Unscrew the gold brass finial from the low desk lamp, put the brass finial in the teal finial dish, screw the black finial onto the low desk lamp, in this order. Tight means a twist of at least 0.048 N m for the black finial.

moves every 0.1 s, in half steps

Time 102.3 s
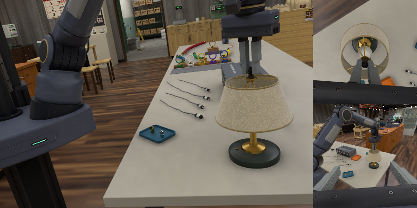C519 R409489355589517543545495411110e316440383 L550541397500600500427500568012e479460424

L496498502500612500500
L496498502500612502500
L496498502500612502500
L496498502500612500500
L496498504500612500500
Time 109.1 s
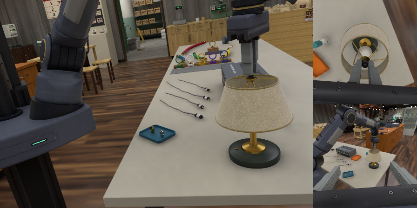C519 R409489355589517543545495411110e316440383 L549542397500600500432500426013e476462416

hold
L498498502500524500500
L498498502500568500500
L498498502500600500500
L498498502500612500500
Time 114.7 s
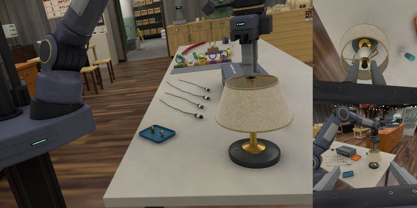C519 R409489355589517543545495411110e316440383 L549542397500600500548500588024e483461432

L498498502500394500500
L498498500500394500500
L498498502500392500500e489500473
L498498502500394500500
L498498500500394498500
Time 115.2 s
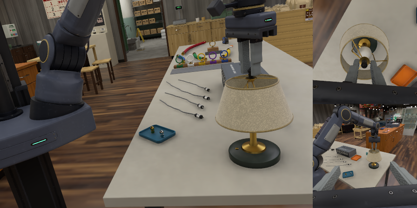C519 R409489355589517543545495411110e316440383 L549542397500600500463500593024e480460427

L498498500500394498500
L498498502500394500500
L498498502500402500500
L498498502500436500500
L498498502
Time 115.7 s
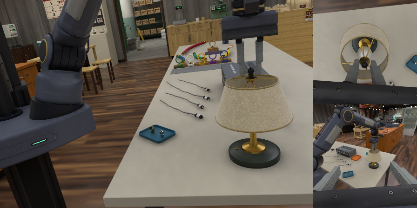C519 R409489355589517543545495411110e316440383 L549542397500600500405500532024e478461422

hold
L500498500500500500476
hold
L498498502
hold
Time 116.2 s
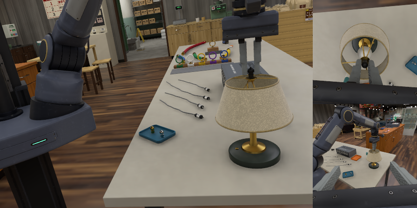C519 R409489355589517543545495411110e316440383 L549542397500600500405500532013e478461422

hold
hold
L498498502500508500500
L498498502500544500500
L498498502498584500500
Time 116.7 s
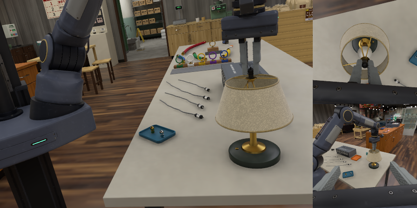C519 R409489355589517543545495411110e316440383 L549542397500600500414500551012e479461422

L498498502498604500500
L498498502500606500500
L498498502500608500500
L496498502500608500500
L496498502500608500500
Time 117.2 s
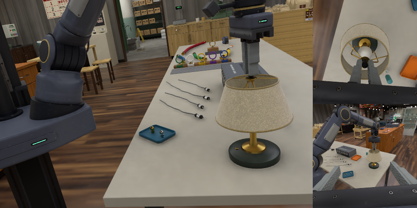C519 R409489355589517543545495411110e316440383 L550542397500600500495500600012e481460428

L496498502500604500500
L496498502500606500500
L496498504500606500500
L496498504500608500500
L498498504500608500500
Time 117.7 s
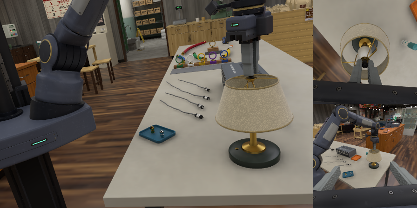C519 R409489355589517543545495411110e316440384 L549542397500600500580500560012e483460433

L498498504500608500500
L498498504502608500500
L498498504502606500500
L498498504500606500500
L498498504500606500500
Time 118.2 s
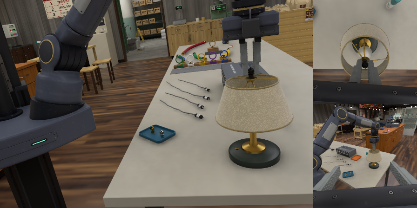C519 R409489355589517543545495411110e316440384 L549542397500600500595500467013e485462437

L498498504500606500500
L498498504500610500500
L498498502500608500500
L496498502500606500500
L494498501500602500500
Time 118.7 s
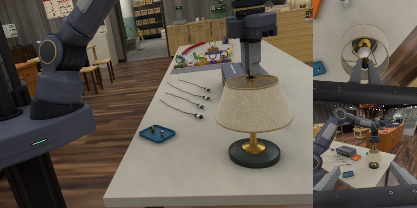C519 R409489355589517543545495411110e316440383 L550542397500600500525500403013e488463441

L496498502500564500500
hold
L498498502500504500500
hold
L498498502500500500516
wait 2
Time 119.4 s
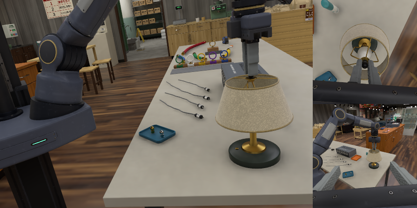C519 R409489355589517543545495411110e316440383 L549542397500600500507500400012e488464442

hold
hold
hold
L496494502500500500504
L498474502500500498500
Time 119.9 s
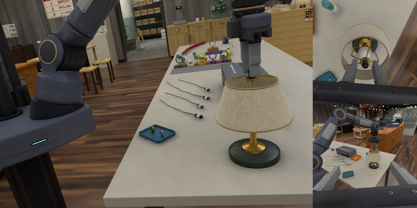C519 R409489355589517543545495411110e316440383 L549542397500600500507500400032e488463443

L498450500497500494513
L500438500492500481500
L496440502487500471513
L485448507485500464500
L473456513483500464513
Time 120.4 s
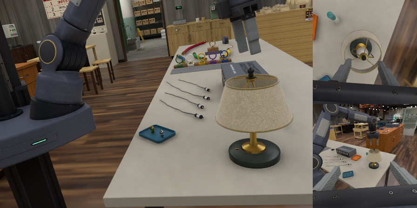C519 R409489355589517543545495411110e316440383 L549528398519598492506491401058e478453450

L462466518483500464500
L458476520485500464513
L454484520485500464500
L452488521483500464513
L452490523483500464500
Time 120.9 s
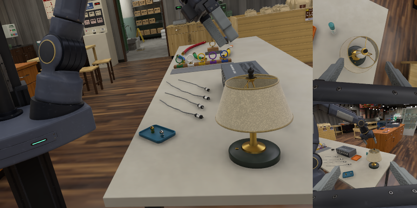C519 R409489355589517543545495411110e316440383 L538523402550584479500475403097e456441464

L454490522485500466513
L458490518487500469500
L462492518487500473500
L471494513490500481500
L483496506495500489500
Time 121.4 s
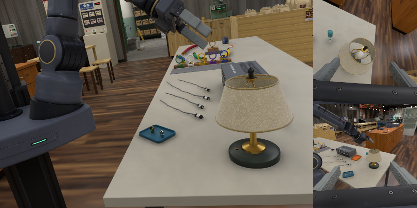C519 R409489355589517543545495411110e316440383 L528521407569565469492465407110e442438472

hold
L500500500500500500500
hold
hold
hold
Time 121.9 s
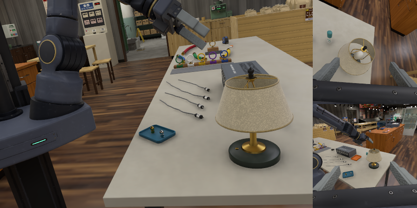C519 R409489355589517543545495411110e316440383 L527521407570564469491464407110e441438472

hold
hold
L498498502
hold
hold
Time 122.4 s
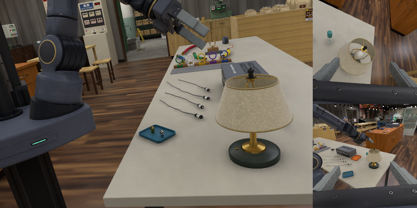C519 R409489355589517543545495411110e316440383 L527520407570564469491465407110e441438472

hold
hold
hold
hold
hold
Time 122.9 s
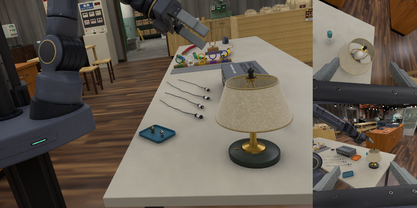C519 R409489355589517543545495411110e316440383 L527520407570564469491465407110e441438472

done
